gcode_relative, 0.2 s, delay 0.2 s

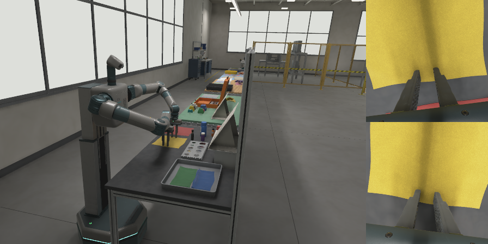R 406 221 14, 0 0 -100, 100 -8 0, 29. L 422 438 14, 0 0 -100, -100 7 0, 29. Base. Camera 990 -1729 832, -21 93 -29, 97 23 3

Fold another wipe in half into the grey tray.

T1 G91 G1 X0.0 Y0.0 Z0.0 A0.0 B-0.2 C0.0 S24.7
T2 G91 G1 X0.0 Y0.0 Z0.0 A0.1 B0.1 C0.0 S24.7
